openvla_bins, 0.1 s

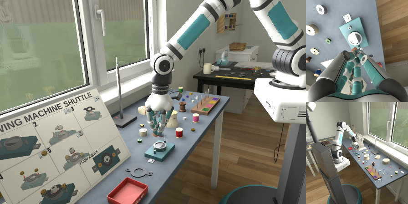R 19 106 835, -5 95 32, -30 29 -91, 1, tips 0 -7 147, 8 -2 151, 6 8 149, -4 8 149, -6 -1 150. Base. Camera 506, -3 -94 -35

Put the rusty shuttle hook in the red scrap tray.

124 129 118 124 124 139 0 128 128 128 128 128 128 128 128 128 128 128 128 128 128 128 128 128 128
